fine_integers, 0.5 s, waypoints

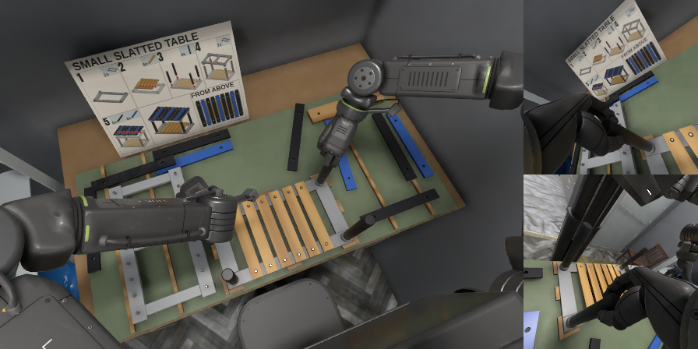R 442 -180 199, 0 -1 -100, -64 77 0, 18, tips 13 23 104, 20 53 105, 5 54 105, -8 33 52, -18 33 48. L 445 139 199, 0 0 -100, -96 -30 0, 18, tips 13 -23 104, 20 -53 105, 5 -54 105, -8 -34 54, -18 -33 48. Base. Camera 211 103 847, 35 -15 -92, -35 -94 2
44206,-17989,19925,10628,-29527,75,1791,1275,2284,10434,1981,5296,10507,503,5374,10505,-802,3349,5234,-1772,3311,4765,44460,13894,19884,25264,-18627,-53,1848,1308,-2271,10409,1966,-5324,10496,492,-5434,10470,-839,-3375,5402,-1773,-3326,4847,0,0,0

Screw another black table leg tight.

44386,-17923,19934,-6685,-30709,147,308,1445,4352,9777,1797,4317,10216,476,4401,10105,-798,3341,4925,-1720,3314,4477,44279,13791,19924,12514,-28745,-44,257,1511,-4334,9750,1869,-4438,10194,468,-4538,10060,-833,-3361,5027,-1735,-3379,4556,-12,-14,0
